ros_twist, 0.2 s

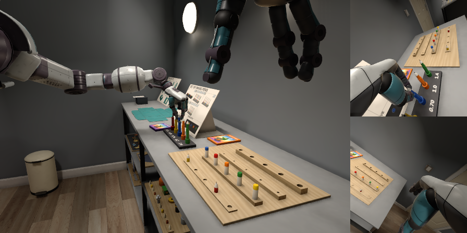R 546 -408 406, 0 0 -100, 100 0 0, 119, tips 21 -14 152, 30 130 154, 6 130 155. L 782 437 131, 7 -4 -100, -65 75 -8, 0, tips 22 -43 153, 25 -69 155, 9 -56 79. Base. Camera 323 -657 415, 36 90 -23, 93 -37 -2

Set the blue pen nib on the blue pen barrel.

right_twist: {linear: {x: 0.000, y: 0.000, z: 0.000}, angular: {x: 0.00, y: 0.00, z: 0.00}}
right_gripper: {position: 0.119}
right_thumb: {thumb_x: 0.000, thumb_y: 0.000, thumb_z: 0.000}
right_index: {index_x: 0.000, index_y: 0.000, index_z: 0.000}
right_middle: {middle_x: 0.000, middle_y: 0.000, middle_z: 0.000}
left_twist: {linear: {x: 0.000, y: 0.000, z: -0.013}, angular: {x: 0.00, y: 0.00, z: 0.00}}
left_gripper: {position: 0.000}
left_thumb: {thumb_x: 0.000, thumb_y: 0.000, thumb_z: 0.000}
left_index: {index_x: 0.000, index_y: 0.000, index_z: 0.000}
left_middle: {middle_x: 0.000, middle_y: 0.000, middle_z: 0.000}
cmd_vel: {linear: {x: 0.000, y: 0.000}, angular: {z: 0.00}}
